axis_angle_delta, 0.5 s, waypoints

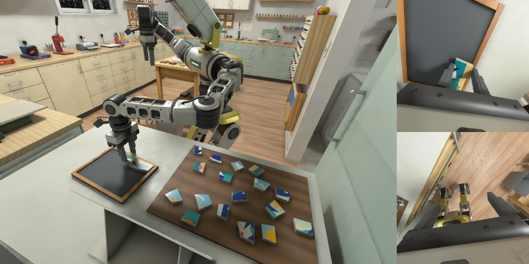R 298 -167 296, 0 0 -100, 0 -100 0, 110. L 514 245 48, -1 0 -100, -75 -66 1, 40. Base. Camera 533 826 510, -40 -73 -55, -89 46 4

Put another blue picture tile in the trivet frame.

right position: 0.0 0.0 0.0
left position: 1.2 -1.3 -0.4; rotation: -0.02 -0.04 -1.00 7.9; gripper: 3.4
base: 0.0 0.0 0.0
